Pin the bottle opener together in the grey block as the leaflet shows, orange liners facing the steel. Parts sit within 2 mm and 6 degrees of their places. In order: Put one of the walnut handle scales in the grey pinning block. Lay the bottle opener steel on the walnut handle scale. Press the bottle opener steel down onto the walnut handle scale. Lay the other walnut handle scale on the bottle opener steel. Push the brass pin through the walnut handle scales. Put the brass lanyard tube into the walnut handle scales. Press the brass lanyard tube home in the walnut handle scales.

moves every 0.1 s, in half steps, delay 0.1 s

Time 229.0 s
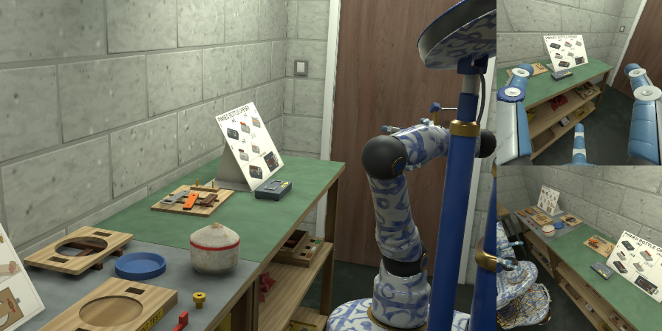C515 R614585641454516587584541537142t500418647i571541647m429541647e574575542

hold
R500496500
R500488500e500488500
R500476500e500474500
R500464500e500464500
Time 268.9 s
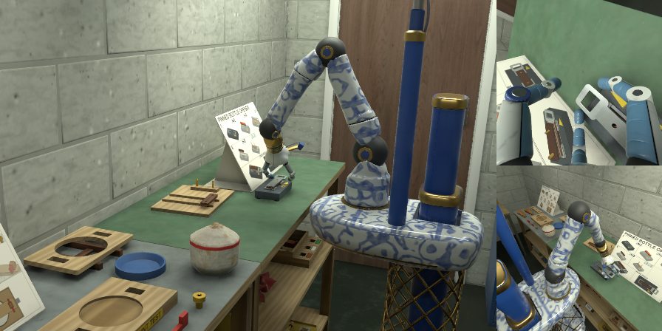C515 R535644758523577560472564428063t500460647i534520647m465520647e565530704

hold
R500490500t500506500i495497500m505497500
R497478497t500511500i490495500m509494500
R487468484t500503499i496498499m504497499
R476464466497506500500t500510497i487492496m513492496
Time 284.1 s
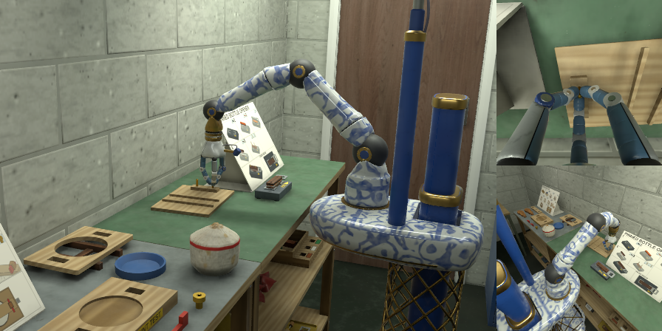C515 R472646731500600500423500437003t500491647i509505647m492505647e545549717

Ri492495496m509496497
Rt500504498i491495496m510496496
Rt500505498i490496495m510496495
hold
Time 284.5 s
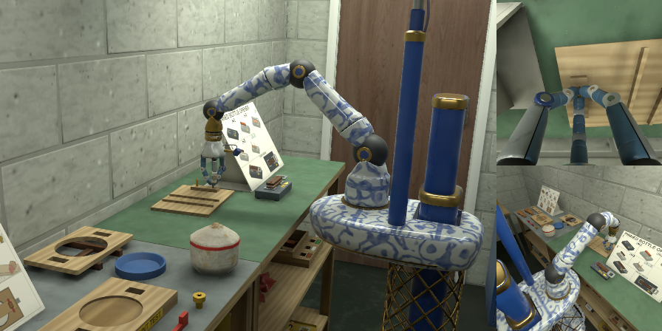C515 R472646731500600500423500437001t500491647i508503647m493504648e545549717

R502492501
R502480501
R500470500
R501460498
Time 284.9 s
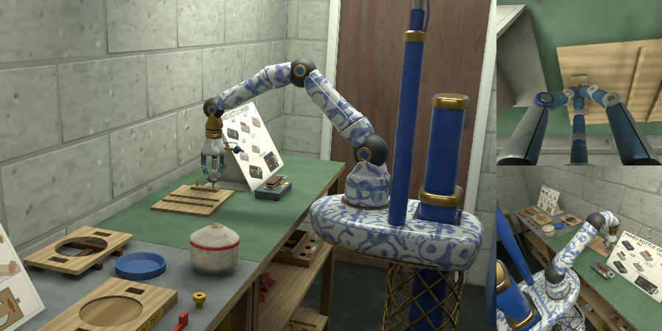C515 R472642731499600500423500437001t500491647i508504647m493504648e546547717

R512444495
R530436489
R560454483
R583480476
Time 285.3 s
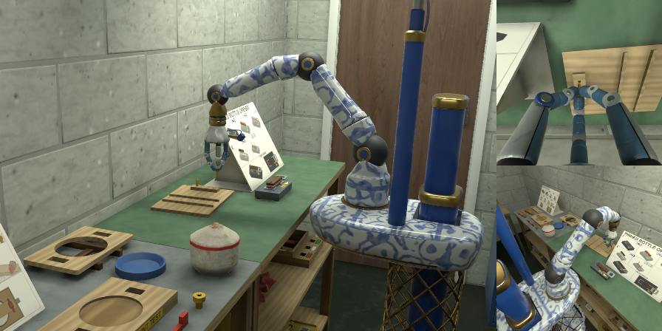C515 R479631729499600500423499437001t500491647i508504647m493504648e554539713

R594494473
R599498479
R598500497
R596500514
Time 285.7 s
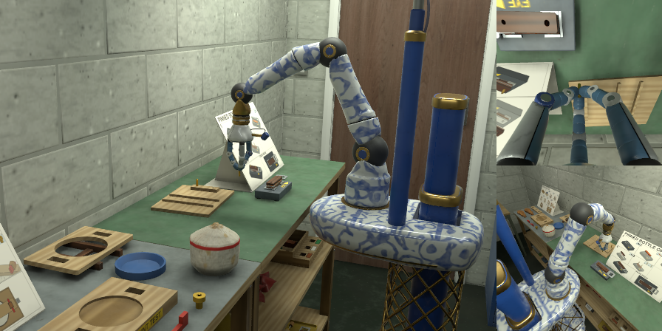C515 R500630725499600500423499437001t500491647i508504647m493504648e570529706

R593500532
R585500549
R576500559
R567502560
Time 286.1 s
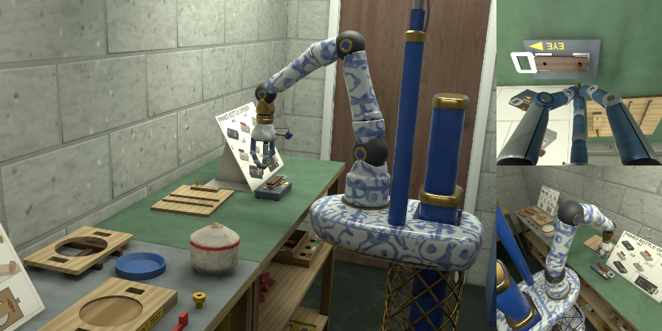C515 R519630735499600500423499437001t500491647i508504647m493504648e582524703

R555506552
R542512541
R525516524
R509516508
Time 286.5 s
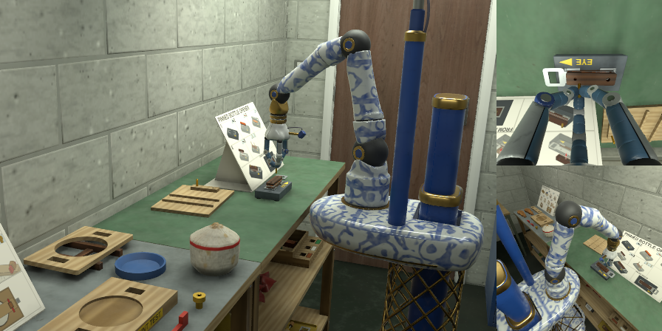C515 R529632743499600500423499437001t500491647i508504647m493504648e584524704

R502510501
hold
hold
hold
hold
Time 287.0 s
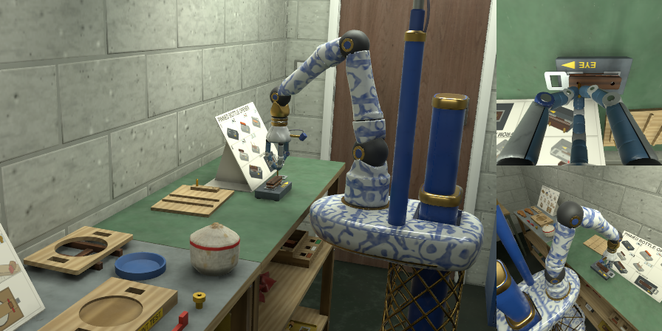C515 R529634744500600500423500437001t500491647i508504647m493504648e584524704

R502502501502500501500
R503504505
R502506504500500503500
R499506502
R498506499
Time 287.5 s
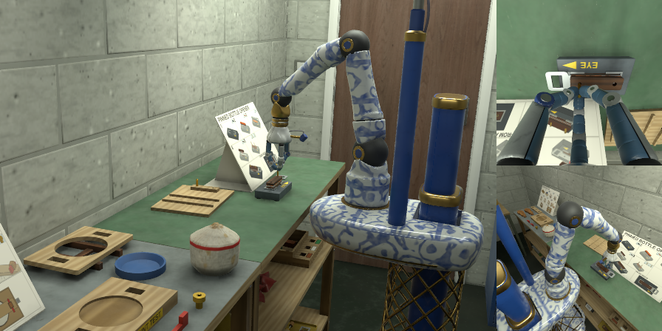C515 R529635744498600501423499437001t500491647i508504647m493504648e584524705

R498506499
hold
hold
hold
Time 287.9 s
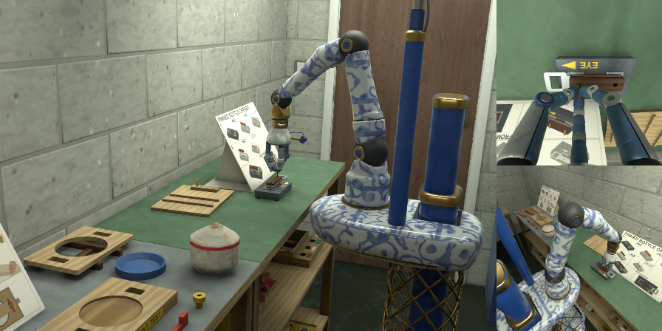C515 R529636744498600501423499437001t500491647i508504647m493504648e583525705

R500502500
R502504501
R502506501
R500506500
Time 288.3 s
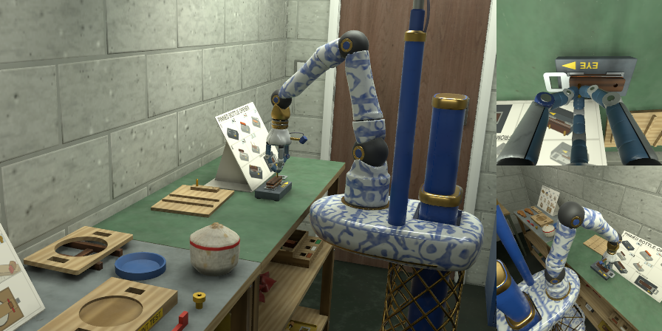C515 R529636744498600501423499437001t500491647i508504647m493504648e583525705

R500506500
R500506500
R500504500
R500504500
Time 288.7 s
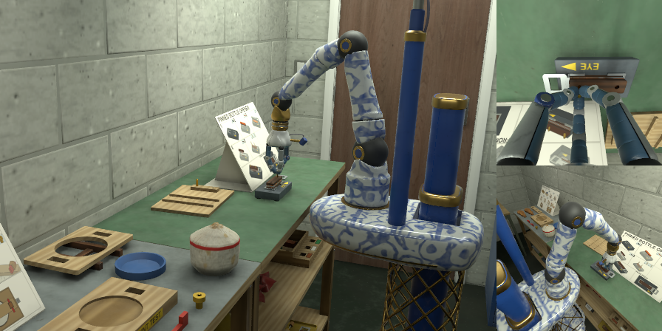C515 R529638744498600501423499437001t500491647i508504647m493504648e582525706

R499504502
R497502503
R497502503
R499504502
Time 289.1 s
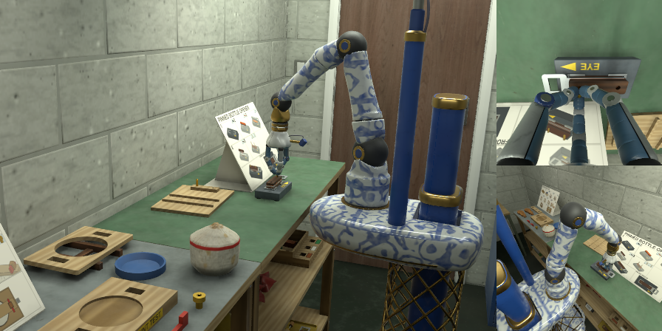C515 R529639745498600501423499437001t500491647i508504647m493504648e582525707

R499504502
R499506502
R500506500
R501508498
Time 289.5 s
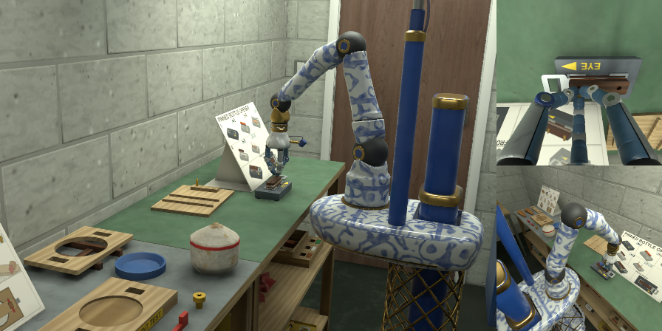C515 R529640745498600501423499437001t500491647i508504647m493504648e581526707

R501508498
hold
hold
Rt500493499i506504500m494503500
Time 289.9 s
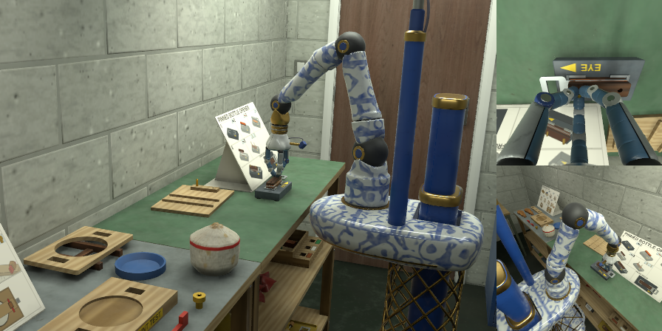C515 R529641745498600501423499437001t500491647i508504647m493504648e581526708

hold
Rt500493499m494504500
Rt500492500i506504500m494504500
Rt500495501
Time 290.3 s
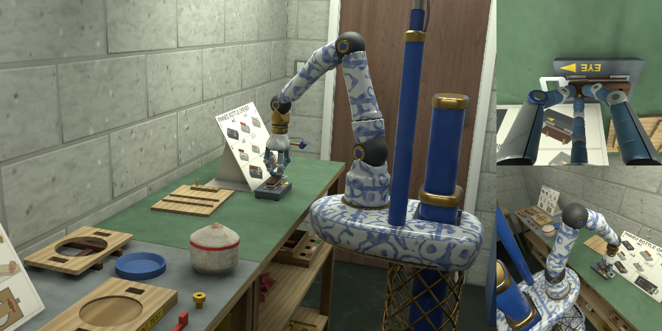C515 R529641745498600501423499437015t500484646i514507647m487507647e581526708

Rt500498501i502502500
hold
Rt500501500
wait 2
R500488500i501500500m499501500
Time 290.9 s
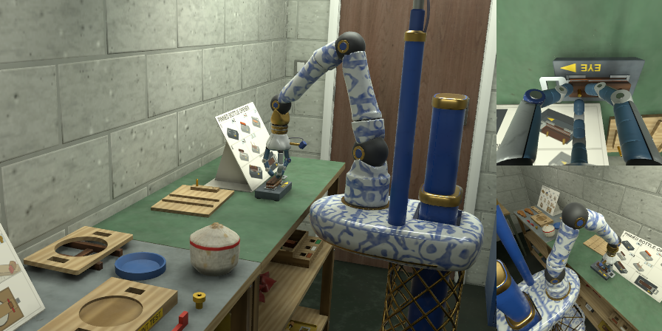C515 R529641745498600501423499437022t500480647i517510647m484509647e581526708

R495478496
R478474479
R457476461
R439486445
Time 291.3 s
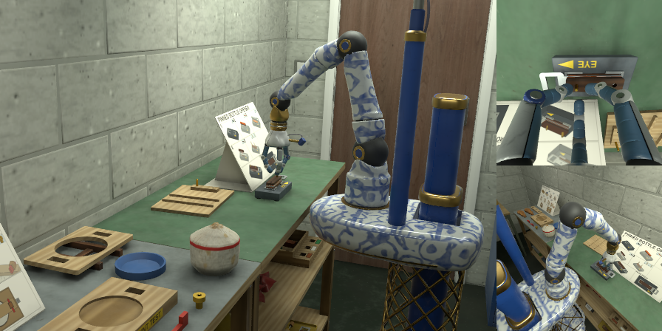C515 R525636741498600501423499437023t500480647i517510647m483510647e581525705

R428496436
R422500434500500500500
R419500438500500500500
R411500450
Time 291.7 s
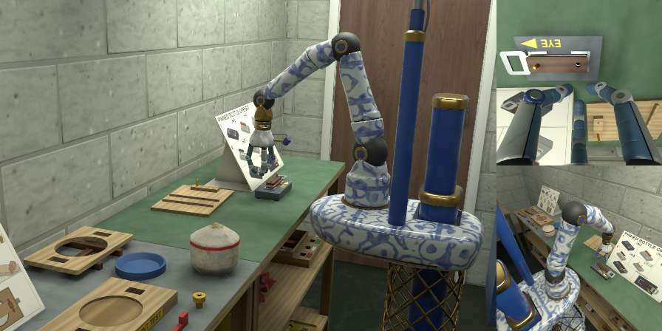C515 R509635728499600501423500437023t500480647i517510647m483510647e573528705

R405500466500500500500
R403500488
R400500507
R401500523499500502500
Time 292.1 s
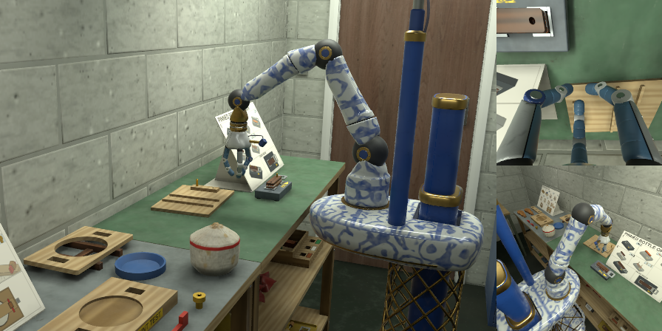C515 R488635722500600501422501437023t500480647i517510647m483510647e557536710

R405500537
R410500544
R417502545502498501500m500500499
R429508540
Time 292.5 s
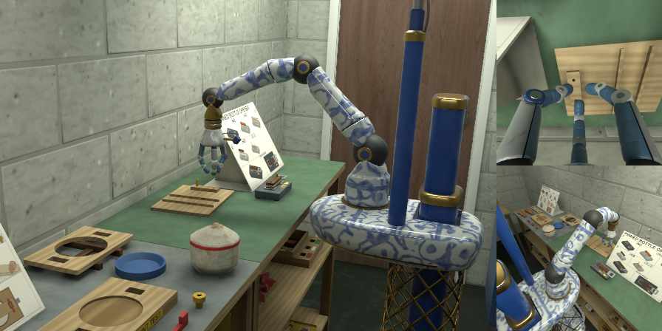C515 R467635730501600500423500437023t500480647i517510647m483510647e542551715

R444516531
R469518518500500503500
R489518509
R499510504
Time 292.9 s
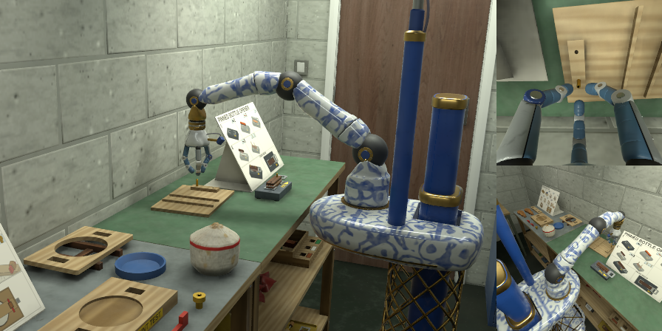C515 R457638735500600500423500436023t500480647i517510647m483510646e535560717

hold
hold
hold
hold
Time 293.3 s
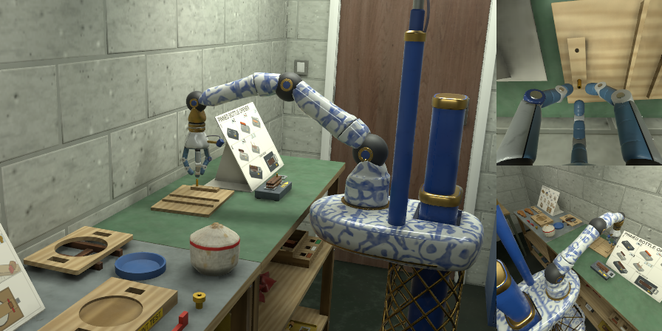C515 R457639735500600500423500436023t500480647i517510647m483510646e535560717

R502506501
R504514501
R506524502
R503526503
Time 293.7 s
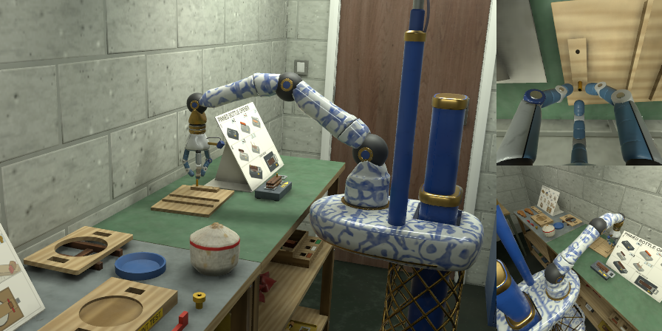C515 R458642736500600500423500436023t500480647i517510647m483510646e535560717

R502522501
R500516500
hold
hold
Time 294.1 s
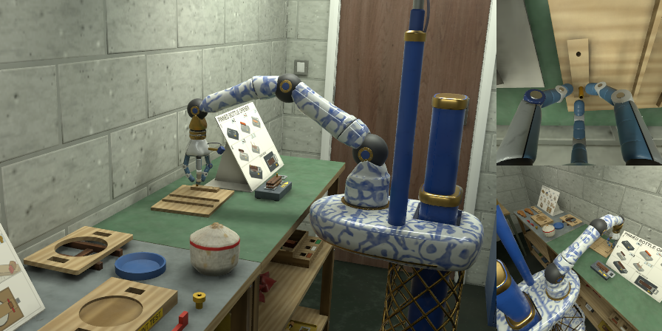C515 R458646736500600500423500436023t500480647i517510647m483510646e534561718

hold
Rt500508501i494497501m506497501
hold
Rt500510499i493496499m506497500
Ri495497499m505497499
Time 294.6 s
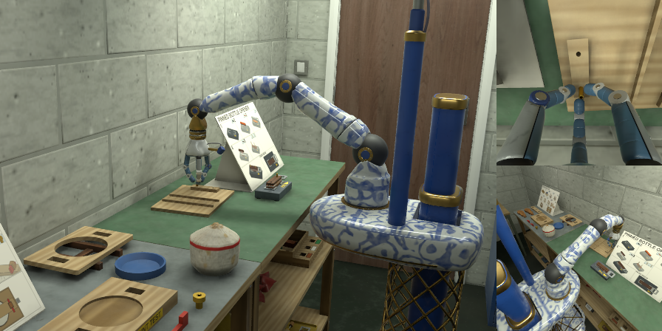C515 R458646736500600500423500436012t500488648i513507648m487508647e535561718

Rt500503499
Ri497499499
Rt500501500i496498498m504497499
Rt500502500i495498498m506496499
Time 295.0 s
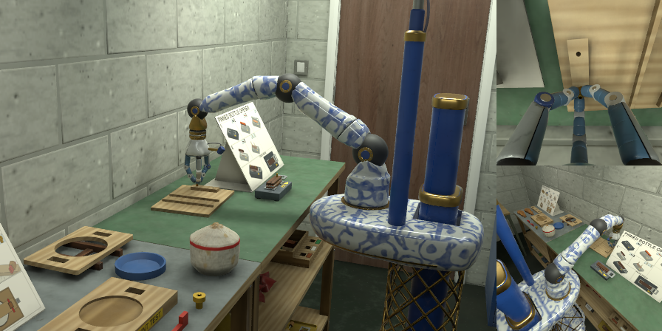C515 R458646736500600500423500436005t500491647i510506647m490506647e535561718

Rt500503500i494498497m507496498
Rt500504499i493498497m508496497
Rt500504498i492497496m508496495
Rt500505496i491497495m507497496
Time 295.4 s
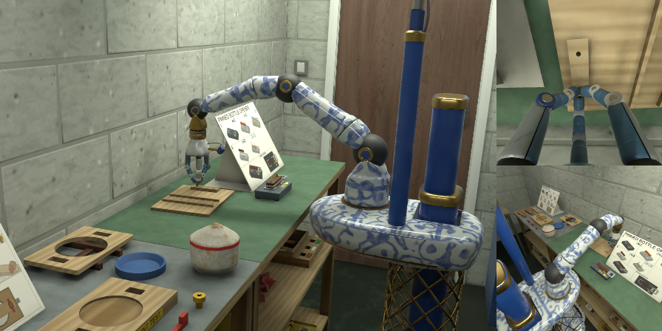C515 R458646736500600500423500436004t500492648i510505647m491505648e535561718

hold
R501490498
R500480500
R502468501
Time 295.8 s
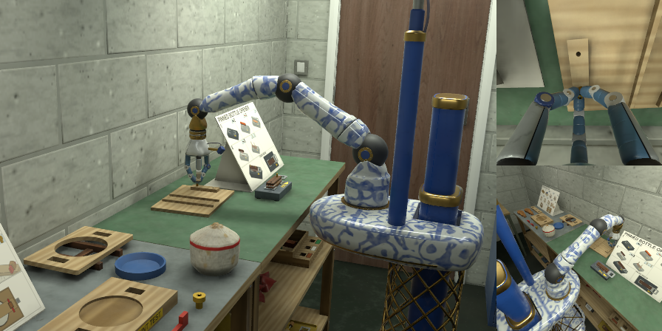C515 R458644736500600500423500436003t500492646i509505647m491505648e535560718

R504458498
R518446494
R537440487
R565460479e556434496
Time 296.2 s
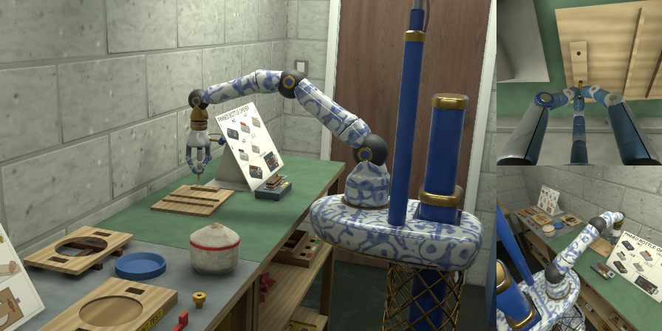C515 R461634735499600501423500436003t500492646i509505647m491505648e540553716

R586484473
R596496471
R599498474
R598498481
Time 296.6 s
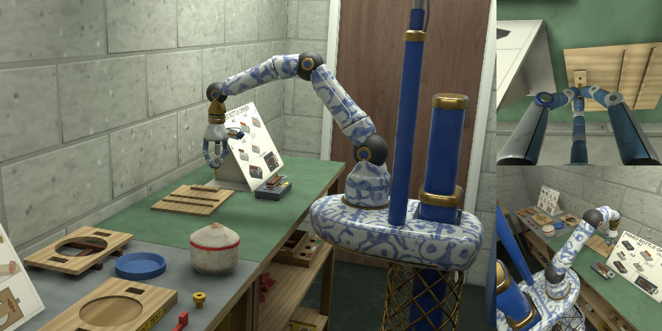C515 R480631729499600501423500436003t500492646i509505647m491505648e557537712

R600500488
R600500496
R600500503
R597500509
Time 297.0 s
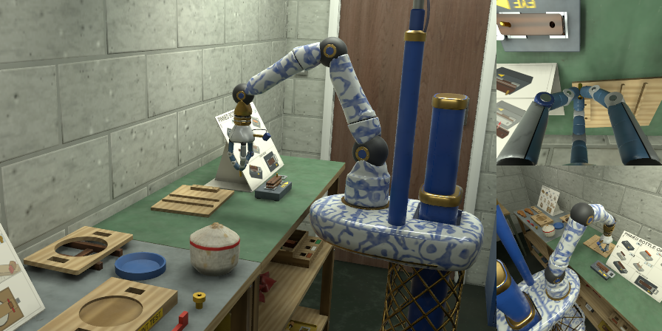C515 R502631727499600501423500436003t500492646i509505647m491505648e573527706

R592500510
R579506509
R559512508
R532516506
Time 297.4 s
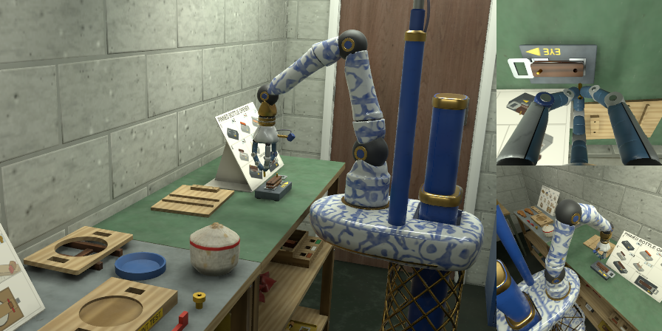C515 R520632729499600501423500436003t500492646i509505647m491505648e583523700

R513516503
R503510500500500497500
R500504500
R500500500
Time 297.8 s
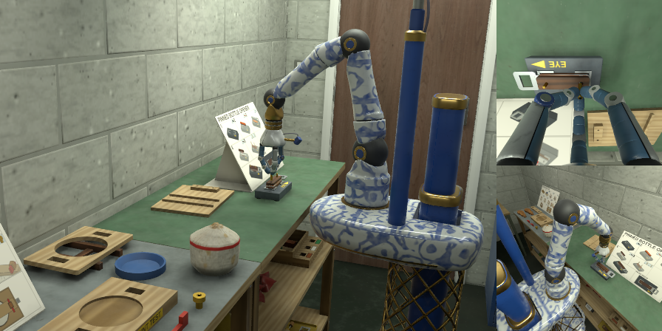C515 R523634729500600501423500436003t500492646i509505647m491505648e583524700

hold
hold
R503500497502500510500
R505500497504500517500
R505502497504500511500
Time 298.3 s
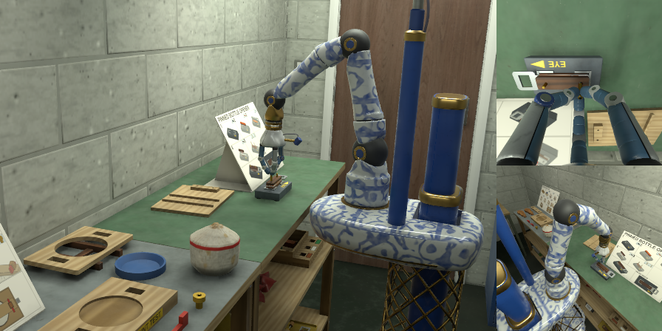C515 R523634729495600502423498436003t500492646i509505647m491505648e586523698

R500506500502500504500
R496506502
R498504499
R500502500
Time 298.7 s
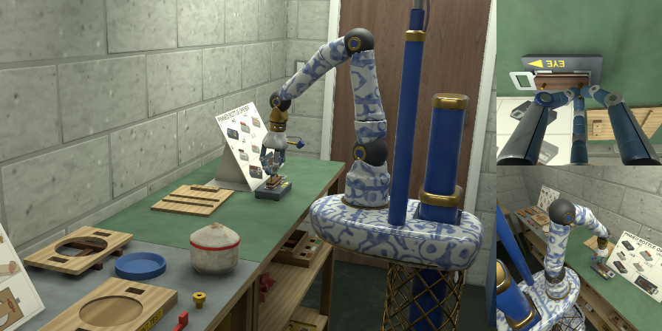C515 R523635729492600503423496436003t500492646i509505647m491505648e586523698

R500502500
hold
hold
hold
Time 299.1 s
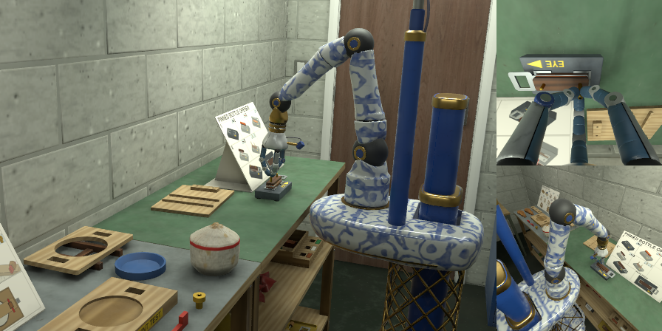C515 R523636729492600503423496436003t500492646i509505647m491505648e586523698

hold
R502502501
R503506500
R501506498
R501504498
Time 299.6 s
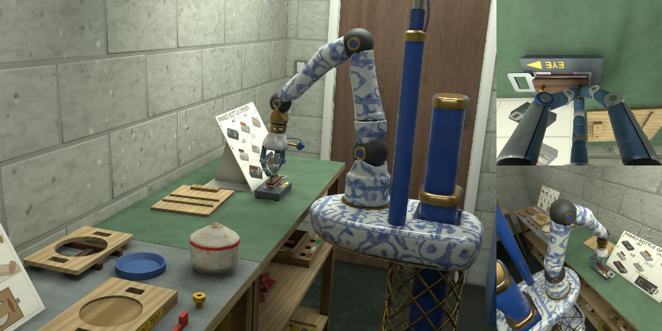C515 R524637728492600503423496436003t500492646i509505647m491505648e585523698

R500504500
R500504500
R499504502
R499504502
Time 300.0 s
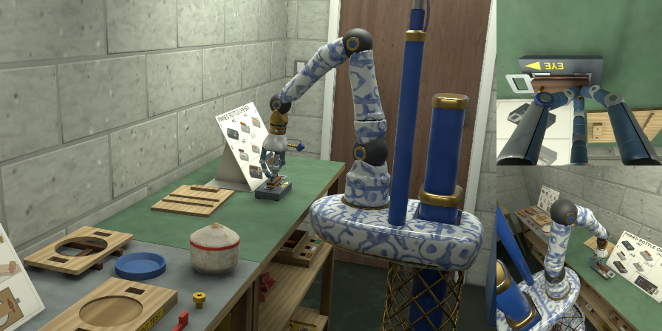C515 R524638728492600503423496436003t500492646i509505647m491505648e585523699

hold
R497502500t500500501i500499500m502500498
R498504499i499499500
R500504500t500500501m503500497
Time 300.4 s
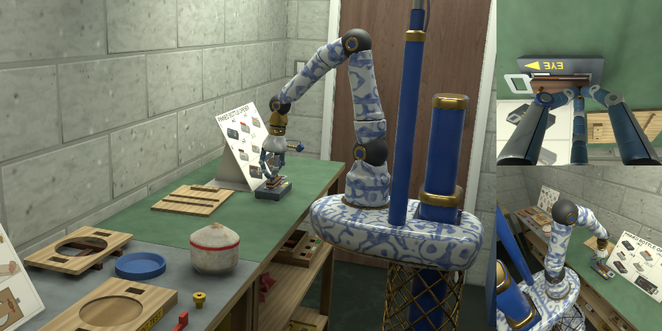C515 R523639729492600503423496436005t500491647i510505647m490506647e584523699

R500504500t500502500i496499499m504499497
R500506500i495498498m505498497
R500508500t500503498i494498498m506497498
hold
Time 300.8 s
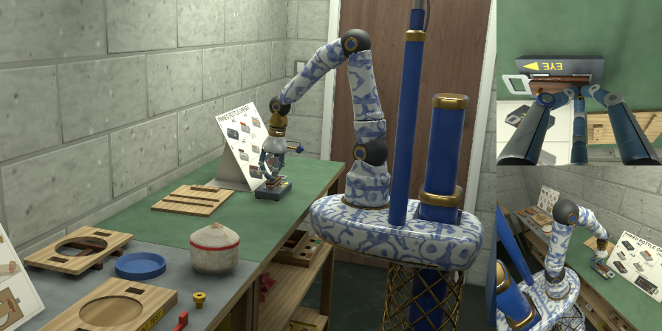C515 R523640729492600503423496436004t500491648i510505647m491505646e583523700

R500498500
Rt500501499i499500499m500499501
Ri497499498m501499501
Rt500503498i496499497
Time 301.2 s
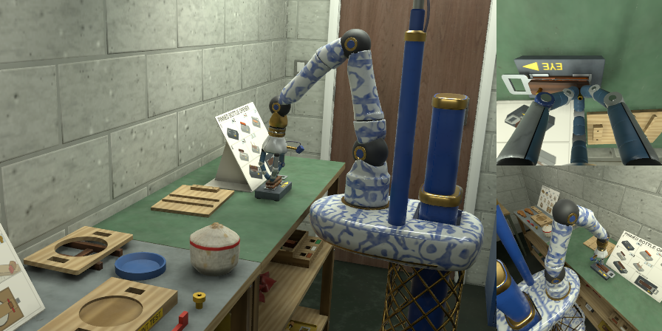C515 R523639728492600503423496436005t500491647i510506647m490505648e584523700

Ri495499496m504498498
Rt500504498i495498496m505498497
Rt500494498i506503499m494504499
R500498503
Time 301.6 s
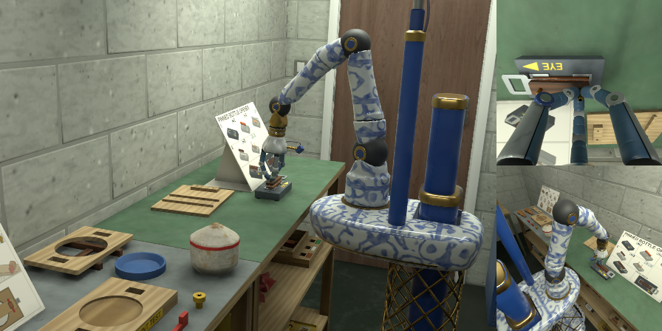C515 R523640729492600503423496436006t500491646i510506645m489506647e584523700

Rt500493498i506503500m494504500
R500500500t500491501i505503501m496502500
Rt500494502i503501501m498501500
Rt500497502i501500501
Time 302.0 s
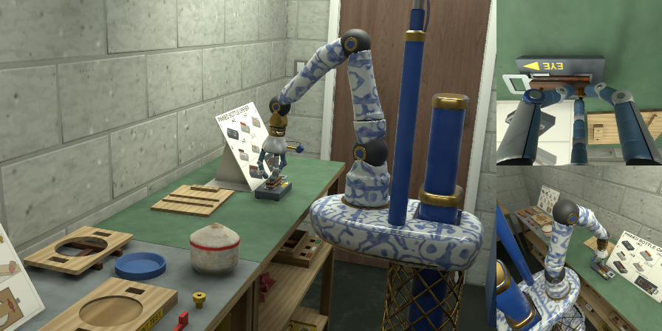C515 R523639729492600503423496436023t500480646i517510646m483510647e584523700

Rt500500501
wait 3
R500494500498500496500
R499490502496500489500
R499492502496500489500
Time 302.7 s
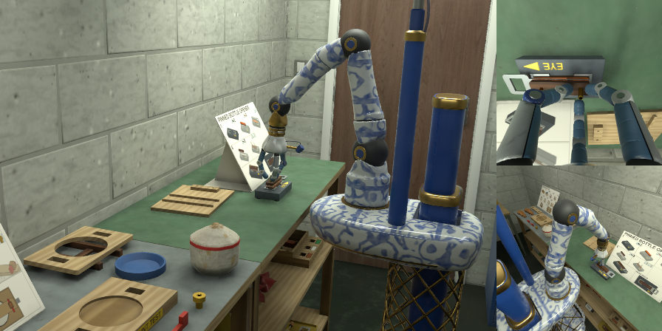C515 R523639729494600502423497436023t500481646i517509646m483510647e583524701

R499494502497500492500
R500494500
hold
hold
